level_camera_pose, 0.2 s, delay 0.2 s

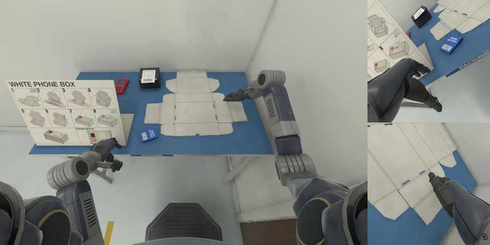R 266 570 469, 10 97 -23, -37 25 90, 28, tips 55 104 74, 26 141 101, 4 153 102, -17 145 97, -40 123 85. L -280 589 238, 0 100 5, 3 5 -100, 85, tips 15 3 125, 21 -94 128, 4 -99 126, -12 -96 122, -28 -100 105. Base. Head 0 55. Camera 1444, 0 82 57, 100 0 0
R566642367510597477463525590028t500500500i500500500m500500500r500500500l500500500 L430647310500600505503505400085t500500500i500500500m500500500r500500500l500500500 B500500500 E500500

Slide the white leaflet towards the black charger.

R576645378514594469462534586028i500503496 L428653317499600505509505401080t500498500i500501498m500505500r500501500l500505503
